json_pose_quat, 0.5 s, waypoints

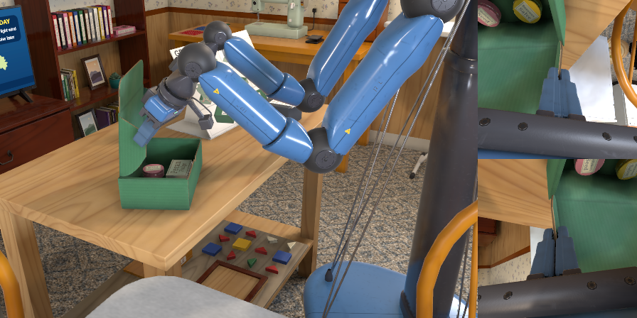R 652 -52 943, 65 21 -73, -34 94 -3, 6. L 652 211 945, 59 -18 -79, 34 94 3, 2. Base. Camera 407 1171 1343, 3 -91 -42, -100 -3 -1
{"right": {"position": [0.652, -0.052, 0.943], "rotation": [0.361, -0.166, 0.917, 0.048], "gripper": 0.006}, "left": {"position": [0.652, 0.211, 0.945], "rotation": [0.322, 0.168, 0.931, -0.040], "gripper": 0.002}, "base": [0.000, 0.000, 0.000]}

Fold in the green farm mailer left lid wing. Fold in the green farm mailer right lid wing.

{"right": {"position": [0.629, -0.028, 0.923], "rotation": [0.465, 0.028, 0.885, -0.005], "gripper": 0.005}, "left": {"position": [0.629, 0.188, 0.924], "rotation": [0.425, -0.028, 0.905, 0.001], "gripper": 0.004}}
